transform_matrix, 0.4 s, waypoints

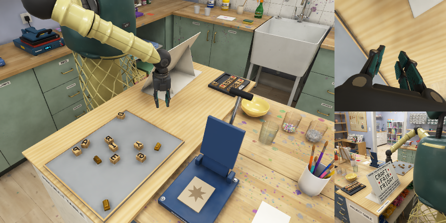R 661 -206 88, 0 1 -100, 65 76 0, 38. Base. Camera 1296 -905 770, -51 60 -62, 76 65 0
matrix: -0.758 0.652 -0.001 0.661 0.652 0.758 0.005 -0.206 0.004 0.004 -1.000 0.088; gripper: 0.038
base: 0.000 0.000 0.000

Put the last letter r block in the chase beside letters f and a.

matrix: -0.908 0.418 -0.005 0.642 0.418 0.908 -0.004 -0.337 0.003 -0.006 -1.000 0.088
